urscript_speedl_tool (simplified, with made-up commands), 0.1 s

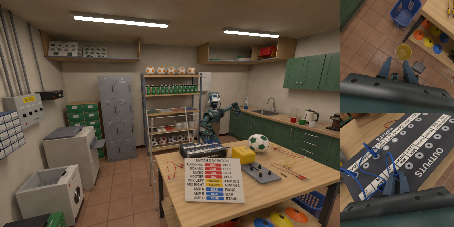R 437 737 1593, -24 68 -69, -94 1 34, 13. L 1178 624 2350, 27 90 -34, -78 -1 -63, 32. Base. Camera 862, 0 23 97, 100 1 0

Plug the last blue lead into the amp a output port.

right: speedl(in_tool([0.000, 0.000, 0.000, 0.00, 0.00, 0.00]), a=5)
right: rq_move(255)
left: speedl(in_tool([0.000, 0.000, 0.000, 0.00, 0.00, 0.00]), a=5)
left: rq_move(182)
set_base([0.000, 0.000, 0.00])
